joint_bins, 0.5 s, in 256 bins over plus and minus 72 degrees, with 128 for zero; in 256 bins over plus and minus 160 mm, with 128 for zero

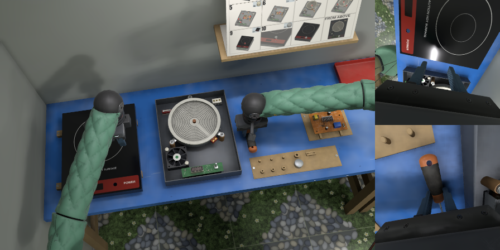R joints 71 30 -97 99 -110 77 -101, 723 -31 17, 0 0 -100, 12 99 0, 26. L joints 44 54 -39 101 66 -104 115, 764 429 183, 0 0 -100, 99 -14 0, 52. Torso joints 768. Base. Camera 105 317 1415, 46 -8 -89, -26 -96 -5

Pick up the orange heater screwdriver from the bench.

134 131 135 136 135 134 138 1 128 127 131 131 141 131 103 120 128 128 128 128
